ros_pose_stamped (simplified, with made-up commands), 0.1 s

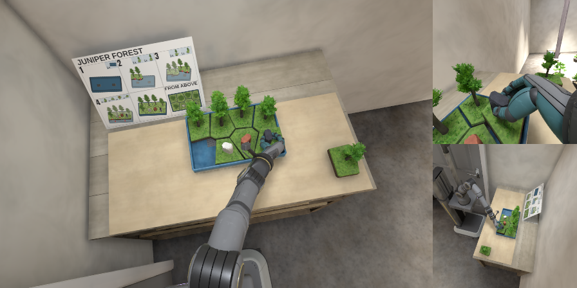R 585 -238 130, 79 4 -61, 6 -100 1, 20, tips 13 23 104, 17 55 105, 4 56 105. Base. Camera 260 -72 961, 37 1 -93, -15 -99 -7
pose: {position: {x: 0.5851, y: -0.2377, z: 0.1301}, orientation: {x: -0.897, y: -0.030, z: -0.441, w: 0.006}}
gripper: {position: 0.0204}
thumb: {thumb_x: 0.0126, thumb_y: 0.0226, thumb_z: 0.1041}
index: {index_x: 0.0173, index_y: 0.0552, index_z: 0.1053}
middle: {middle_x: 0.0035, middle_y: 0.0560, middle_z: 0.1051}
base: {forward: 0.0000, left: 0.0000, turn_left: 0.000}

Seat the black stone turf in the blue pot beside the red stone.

pose: {position: {x: 0.5852, y: -0.2375, z: 0.1178}, orientation: {x: -0.896, y: -0.033, z: -0.442, w: 0.004}}
gripper: {position: 0.0056}
thumb: {thumb_x: 0.0151, thumb_y: 0.0457, thumb_z: 0.0955}
index: {index_x: 0.0170, index_y: 0.0400, index_z: 0.1003}
middle: {middle_x: 0.0032, middle_y: 0.0492, middle_z: 0.1026}
